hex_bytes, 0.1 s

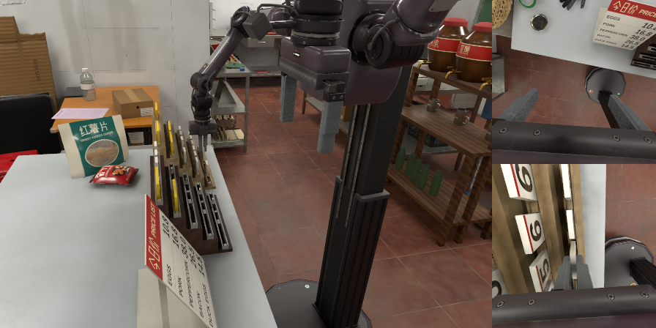R -161 659 1415, 0 100 0, 97 0 23, 7. L 93 196 504, 0 100 0, -34 0 94, 110. Base. Camera 743, 2 46 89, 100 -3 0

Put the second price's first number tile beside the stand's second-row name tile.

7EC803713800800800FFF800800800800800800000800800800
